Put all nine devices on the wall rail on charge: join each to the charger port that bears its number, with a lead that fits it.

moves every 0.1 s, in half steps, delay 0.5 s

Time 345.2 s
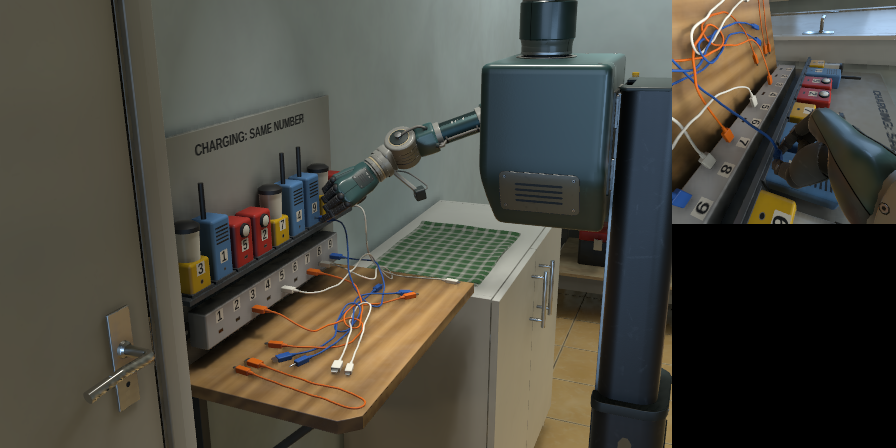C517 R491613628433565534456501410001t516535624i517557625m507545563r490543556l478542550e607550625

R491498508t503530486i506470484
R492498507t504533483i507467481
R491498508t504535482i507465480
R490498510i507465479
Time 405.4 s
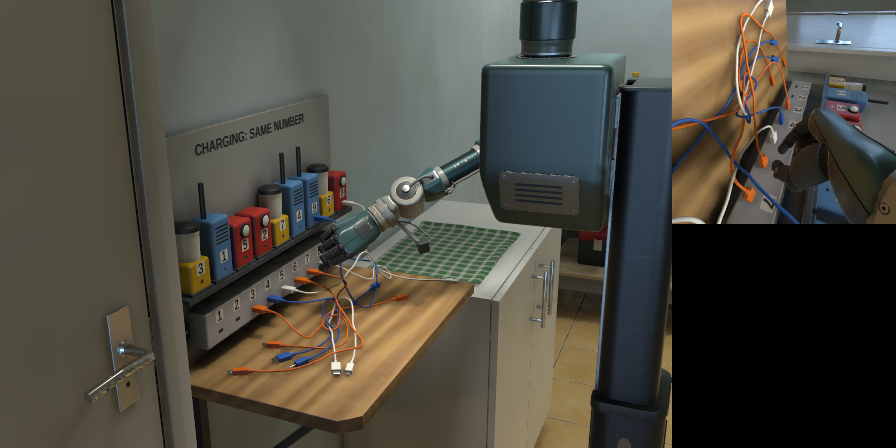C517 R491634607431562537454501411002t515534623i516558624m506543573r490540565l479539559e604562624

R516494492500508500500
R515492494500508500500
R515492494501508498500
R515492494501508498500
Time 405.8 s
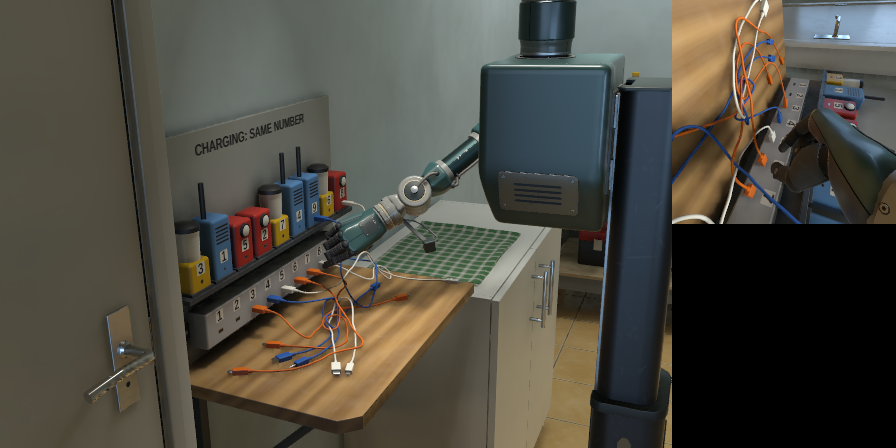C517 R494632607433562540448500415008t515530624i515563625m507543574r490540566l478539560e600550627

R513492493500508500500
R522492495500518500500
R541492497500538500500e522502495
R553496501500552500500e525510494
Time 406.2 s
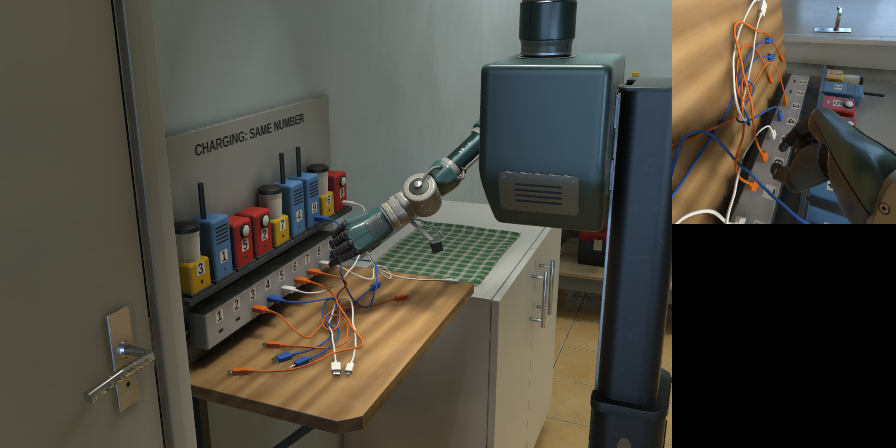C517 R497631607436562544443500418009t515530624i515563625m507543574r490540566l478539560e601548627

R552502508500556497500e508514496
R542508515500558497500
R532514520500558500500
R524518524500558500500
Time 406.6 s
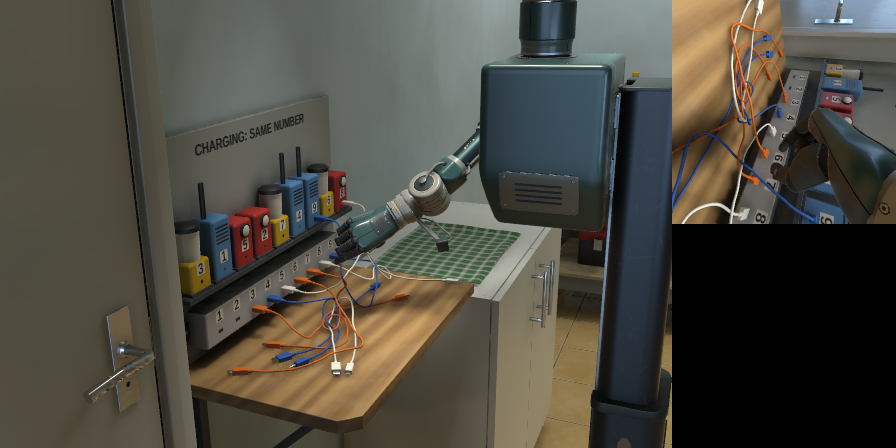C517 R501630606440563550436500423009t515530624i515563625m507543574r490540566l478539560e602546627

R518520529500558500500
R511524531500558500500
R503528535500558500500e430530498
R492532539500556500500
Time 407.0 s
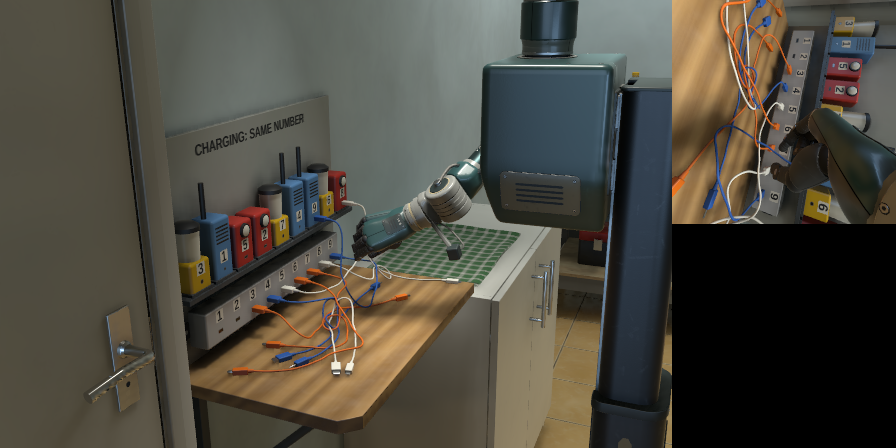C517 R512630609465564569411501455009t515530624i515563625m507543574r490540566l478539560e604548626

R478534541500550500500
R472532536500540500500
R469524526500522500500
R476514514502508501500
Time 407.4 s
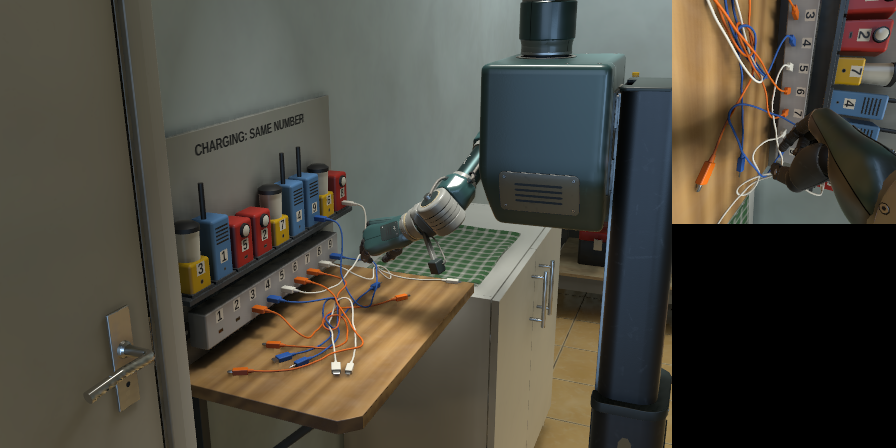C517 R518635616497564577400501496009t515530624i515563625m507543574r490540566l478539560e593555627

R489506504
hold
hold
R521494493499498502500t500499500i500501500
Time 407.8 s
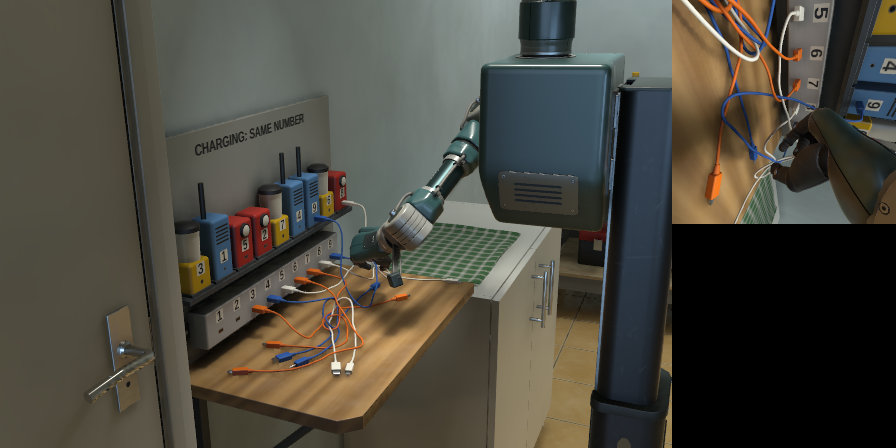C517 R515643626527564572406501534009t515530624i515563625m507543574r490540566l478539560e577562625

R540492491
R550496491502498501500e535488507
R546504493502496501500
R535516497
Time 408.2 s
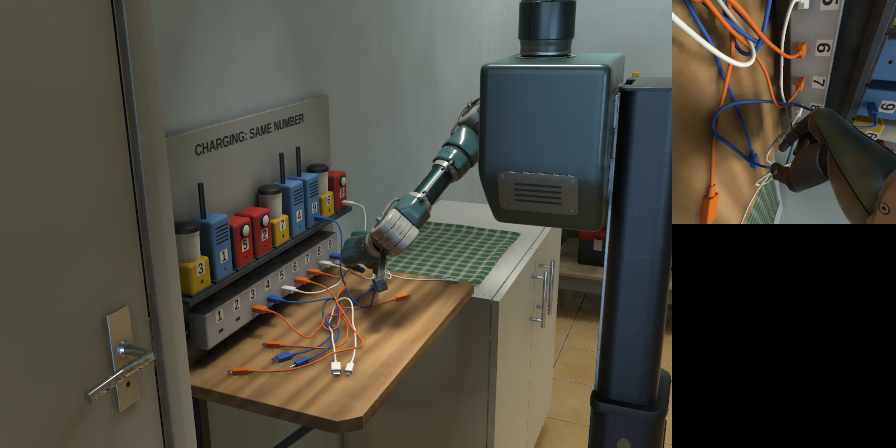C517 R513644627528564572407501536009t515530624i515563625m507543574r490540566l478539560e576563624

R528526499501498498500
R514530501501496498500
R503532502
R488524506
